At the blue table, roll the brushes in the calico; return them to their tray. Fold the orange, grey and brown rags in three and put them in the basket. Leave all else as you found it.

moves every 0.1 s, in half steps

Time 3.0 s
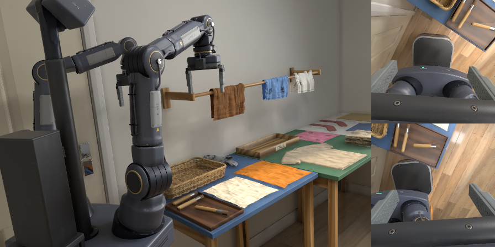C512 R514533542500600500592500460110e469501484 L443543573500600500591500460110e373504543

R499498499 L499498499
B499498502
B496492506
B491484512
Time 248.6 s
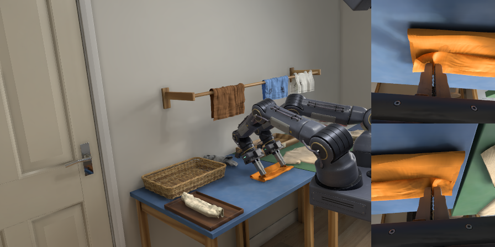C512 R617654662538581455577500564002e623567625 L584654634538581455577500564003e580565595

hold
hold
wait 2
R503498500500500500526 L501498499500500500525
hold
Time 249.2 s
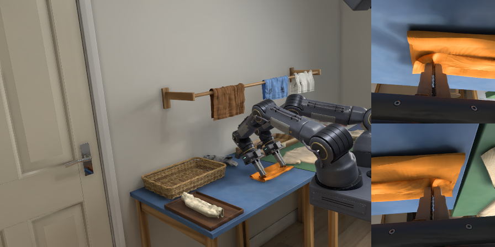C512 R617654662538581455577500564002e623567625 L584654634538581455577500564003e580565596

hold
hold
hold
hold
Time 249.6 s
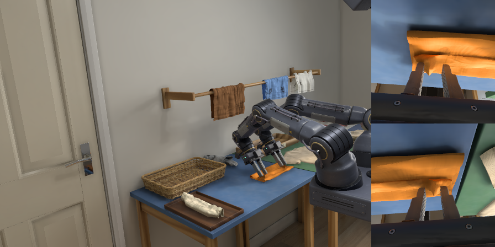C512 R618654662538581455577500564029e623567626 L584654634538581455577500564028e580565596

hold
hold
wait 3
Le484510493
Le469516487
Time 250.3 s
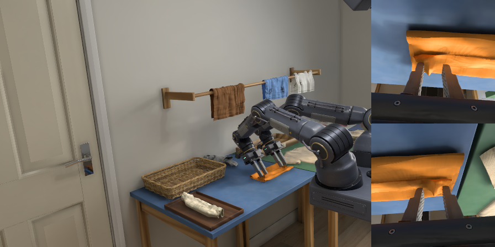C512 R618654662538581455577500564028e623567626 L584654634538581455577500564028e579566595

Le461522482
Le463526484
Le466528484
Le467532485
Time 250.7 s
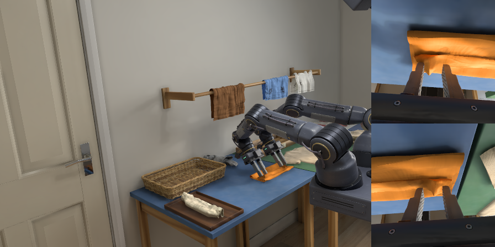C512 R618654662538581455577500564028e623567626 L584654634538581455577500564028e572570591

Le469536484
Le471536484
Le476538488
Le477542486
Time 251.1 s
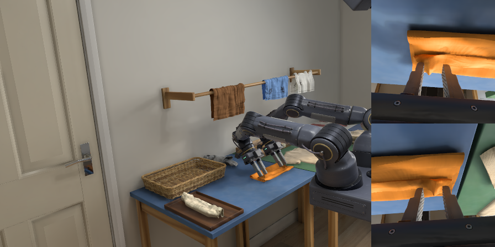C512 R618654662538581455577500564028e623567626 L584654634538581455577500564028e565576588

Le478546485
Le483546489
Le487542488
R501498499506500506500 L501498499507500507500e481518482
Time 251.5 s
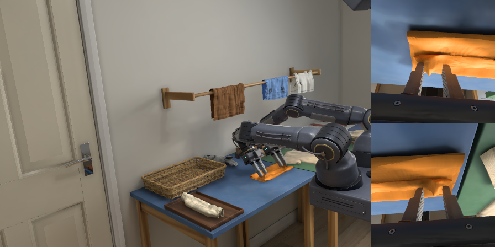C512 R618654662538581455577500564028e623568626 L584654634537581455577500564028e561585585

R501496499516500512500 L501496499516500512500e474490472
R501494496524500521500 L501494496523500519500
R501494496527500523500e496444446 L503494497527500523500
R503496497529500525500 L503496497529500525500
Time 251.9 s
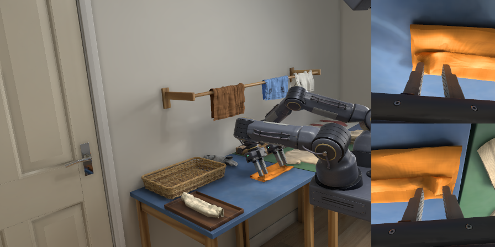C512 R618653661525592470577500564028e622558617 L584653633525592470577500564028e555579578

R501498499530500523500 L503496497529500522500e477466467
R501496499530500523500 L503498497530500523500
R503496497529500522500 L503496497530500523500
R503496497529500525500 L503496497529500525500
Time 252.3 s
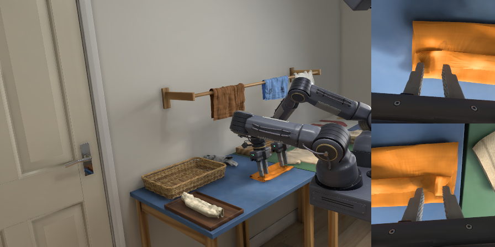C512 R618653661509599490577500564028e624547608 L584653633508599490577500564028e551570571

R503498497529500525500 L503496497527500523500
R503496497530500523500e519458471 L503496497529500522500
R503496497529500522500 L503496497529500522500
R503496497527500523500 L503496497527500523500e503470489
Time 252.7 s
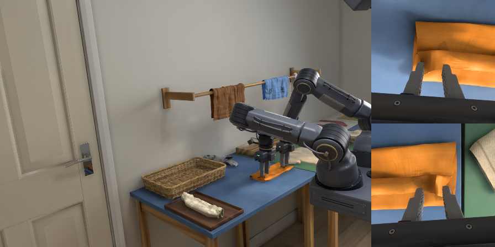C512 R618653661491599510577500564028e628537602 L585653633491599510577500564028e551562567

R503496500527500523500 L504496498527500523500
R501498499523500519500 L503498497523500519500
R504498498519500512500e546464547 L503498497517500514500
R514510488510502507500e491504489 L501498499514500511500
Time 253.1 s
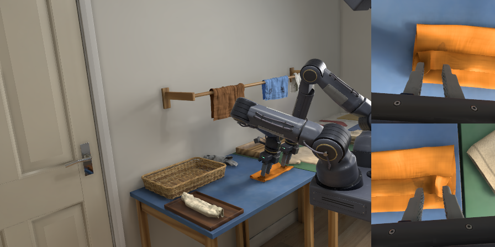C512 R619652660479595525577500564028e638528609 L585652632479595525577500564028e553557567

R510504493511502508500e430554408 L501498499514500511500
R496494499522498518500e412582375 L501500496519500515500
R492490503529498525500e425592384 L501500496524500521500
R499496504532500525500e440600404 L504500496527500523500
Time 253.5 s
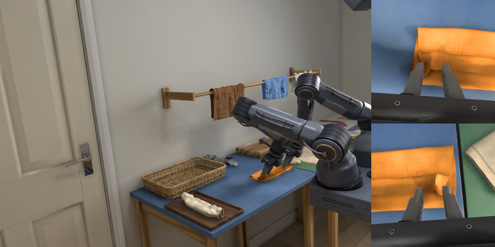C512 R619653659468587538577500564028e624542589 L585652632468586539577500564028e554557568

R500498503530500523500 L506500497527500523500
R503498500527500523500 L504500498526500522500
R504500498524500521500 L504500498524500521500
R504500498522502518500e483600440 L503500497520500517500
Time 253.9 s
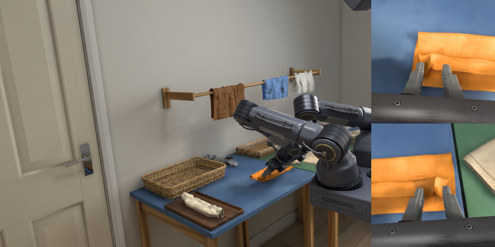C512 R619653659456573553577500564028e617561574 L586653631456572553577500564028e556561574

R501500499517502514500e493612432 L503500497516500512500
R501498499510500510500e499594446 L503500497511500508500
hold
hold
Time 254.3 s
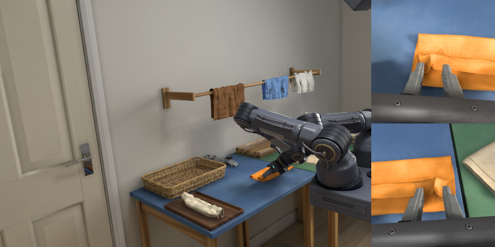C512 R619653659452567557577500564028e616578563 L586653631453567558577500564028e557564576

hold
R500502503 L497500503
R497504506 L493502504
R495504509 L490502504
R493504510 L492502503
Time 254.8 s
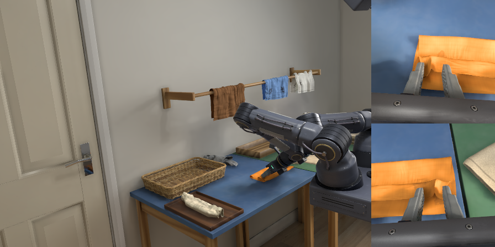C512 R618654661452567557577500564028e616578565 L584653632453567557577500564028e557564576

R496504510 L493502504
R497504509 L494502503
R499502504 L497502503
hold
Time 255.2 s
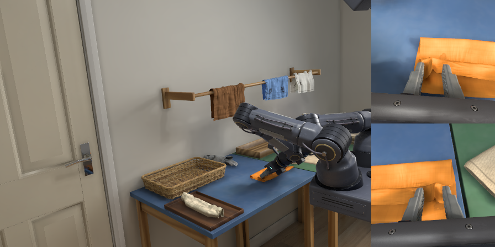C512 R617654662452567557577500564028e615579566 L583654633453567557577500564028e556565575

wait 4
L504498498
hold
hold
hold
R501498499500500500497 L501498499500500500497
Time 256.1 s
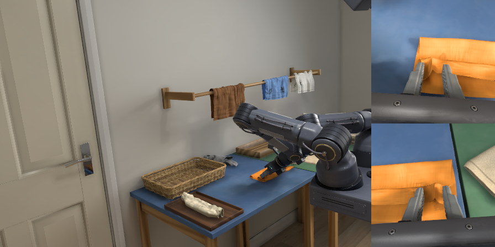C512 R617654662452567557577500564028e615579566 L583654633453567557577500564028e556565575

hold
L500498500500500500497
R503500500500500500497 L501498501500500500497
L503498500500500500497
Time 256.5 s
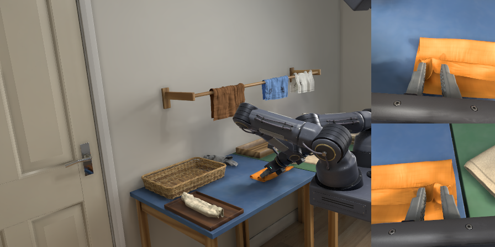C512 R617655662453567557577500564022e615579566 L583654633453567557577500564022e556564575

R503500500500500500497 L503498500500500500497
R501498499 L501500499500500500497
R501498499500500500497 L501500499500500500497
L501500499500500500497
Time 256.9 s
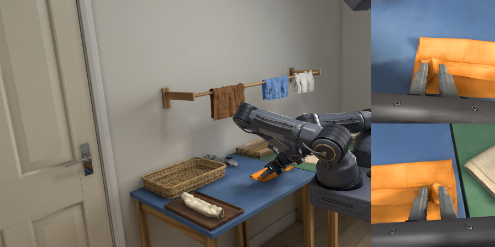C512 R617654662453567557577500564016e615579566 L583654633453567557577500564016e556565575

R503498500501500501497 L501498499500500500497
L501498499500500500497
R501500499500500500497 L501498499500500500497
L503498500500500500497
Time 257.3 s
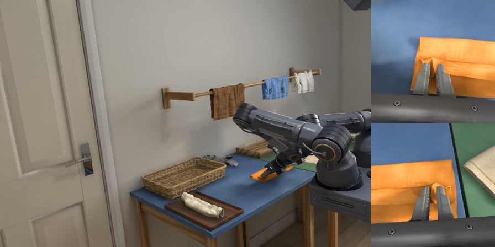C512 R617655662453567557577500564010e615579566 L583654633453567557577500564009e556564575

R500498500500500500497 L503498500499500501497
hold
R503498500500500500497 L500498500501500501497
R501500499
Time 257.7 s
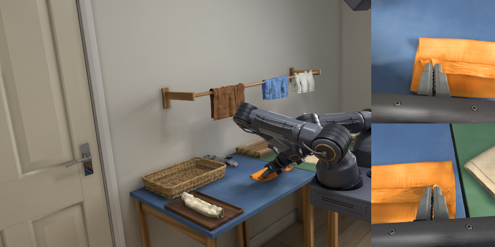C512 R617654662453567557577500564002e615579566 L583654633453567557577500564002e556564576

L501500499
hold
hold
R503498500500500500506 L501498499500498500506
hold
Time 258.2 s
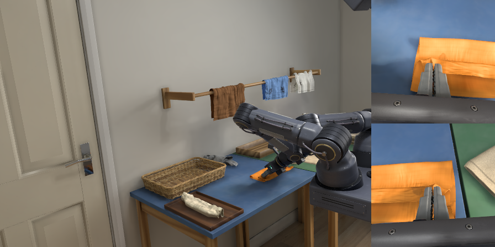C512 R617654662453567557577500564002e615579566 L583654633452567557577500564002e556565576

hold
hold
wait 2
R500498500493500493500 L500496500491500495500
R500496500484500488500 L499494501484500488500
